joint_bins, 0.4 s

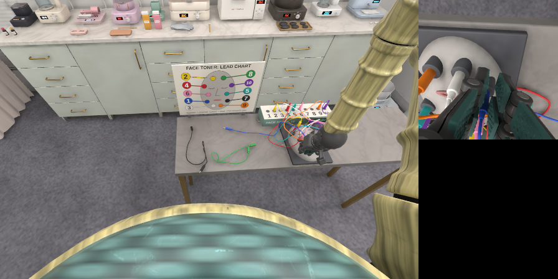R joints 124 15 -14 123 -17 26 9, 620 -426 79, 41 -8 -91, 20 98 0, 11. Torso joints 789. Base. Camera 123 -1 809, 60 0 -80, 0 -100 0

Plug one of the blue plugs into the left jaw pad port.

127 127 128 128 128 128 128 60 128 128 128 128
